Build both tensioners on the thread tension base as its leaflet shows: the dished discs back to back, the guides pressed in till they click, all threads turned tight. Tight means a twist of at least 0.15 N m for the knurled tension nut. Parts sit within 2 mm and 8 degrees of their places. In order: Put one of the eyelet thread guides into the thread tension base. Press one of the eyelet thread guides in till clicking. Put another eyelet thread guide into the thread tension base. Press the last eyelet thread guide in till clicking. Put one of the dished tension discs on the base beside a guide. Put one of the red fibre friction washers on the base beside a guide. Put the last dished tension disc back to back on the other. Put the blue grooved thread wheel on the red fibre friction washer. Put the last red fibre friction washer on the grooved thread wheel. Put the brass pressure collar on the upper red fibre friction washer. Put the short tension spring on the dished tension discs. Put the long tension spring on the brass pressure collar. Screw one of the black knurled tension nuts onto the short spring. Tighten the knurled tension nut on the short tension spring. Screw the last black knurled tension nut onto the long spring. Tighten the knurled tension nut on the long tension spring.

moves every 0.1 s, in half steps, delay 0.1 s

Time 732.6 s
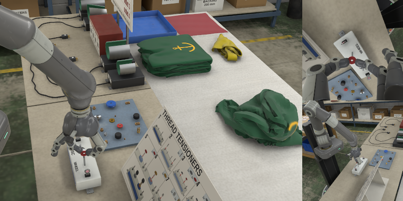C536 R452729480500600500404499528014t500479658i530594676m500517660r470596675e406584435

hold
hold
hold
R498502499
R498506499
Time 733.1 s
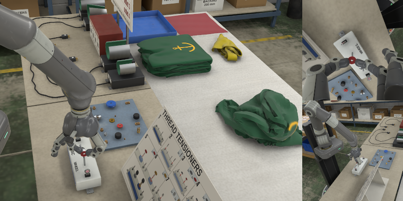C536 R452729480500600500404500528014t500479658i530594676m500517660r470595676e407584435

R499508502
R501508503
R502506501
hold
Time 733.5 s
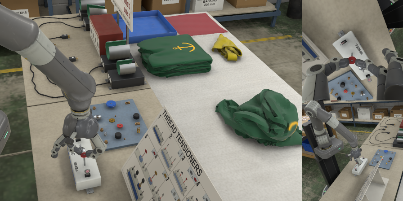C536 R451731480500600500404500528014t500479658i530594676m500517660r470595676e408585435

hold
R500500500
hold
R500502500
R500516500
R500530500
